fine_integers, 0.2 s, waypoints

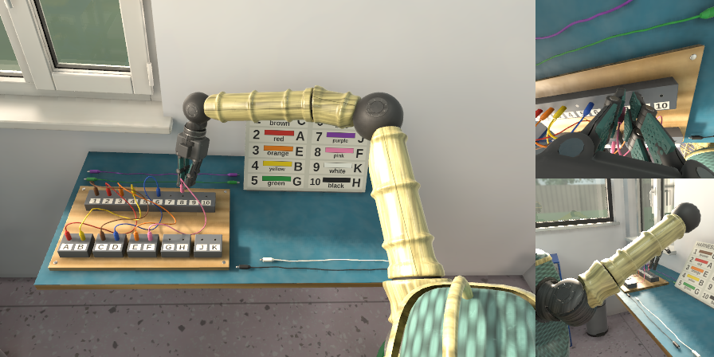R 830 -342 93, -5 32 -94, -99 -17 0, 11. Base. Camera 204 245 931, 37 -62 -69, -81 -58 10
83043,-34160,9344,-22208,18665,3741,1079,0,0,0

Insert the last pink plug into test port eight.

83039,-34121,8668,-22268,18496,3680,0,0,11,0
